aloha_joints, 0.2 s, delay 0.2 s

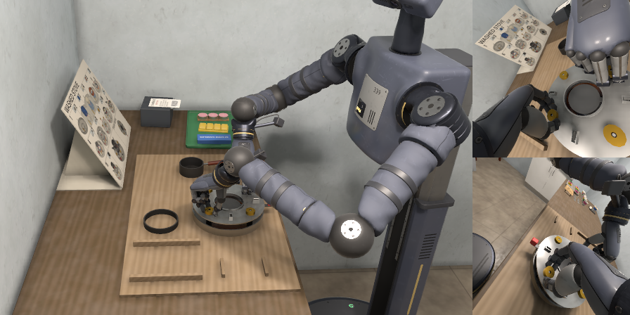R joints 34 40 -47 118 67 -72 -22, 414 -83 927, 0 -1 -100, 21 98 -1, 18, tips 14 31 123, 24 65 125, 6 64 124, -10 40 63, -21 39 57. L joints 49 24 -57 95 55 -67 -3, 538 10 927, 0 1 -100, -53 85 1, 18, tips 17 -32 124, 23 -64 125, 5 -65 125, -10 -40 62, -21 -39 56. Torso joints 756. Base. Camera 798 1145 1732, -24 -84 -48, -97 24 5
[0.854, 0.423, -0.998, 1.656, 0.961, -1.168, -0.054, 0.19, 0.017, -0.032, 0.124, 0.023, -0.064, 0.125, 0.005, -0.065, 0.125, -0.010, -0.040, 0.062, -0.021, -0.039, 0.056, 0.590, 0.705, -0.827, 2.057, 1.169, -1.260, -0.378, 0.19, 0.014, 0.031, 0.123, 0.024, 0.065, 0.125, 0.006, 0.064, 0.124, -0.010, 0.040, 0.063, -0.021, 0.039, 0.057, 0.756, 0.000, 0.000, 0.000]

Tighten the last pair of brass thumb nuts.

[1.006, 0.293, -1.013, 1.242, 1.515, -1.408, -1.112, 0.03, 0.016, -0.046, 0.119, 0.022, -0.058, 0.123, 0.006, -0.058, 0.123, -0.010, -0.040, 0.058, -0.021, -0.039, 0.054, 0.396, 0.582, -0.795, 2.287, 0.411, -1.485, 0.562, 0.03, 0.017, 0.045, 0.119, 0.023, 0.058, 0.123, 0.006, 0.057, 0.122, -0.010, 0.041, 0.059, -0.021, 0.040, 0.054, 0.756, 0.000, 0.000, 0.000]
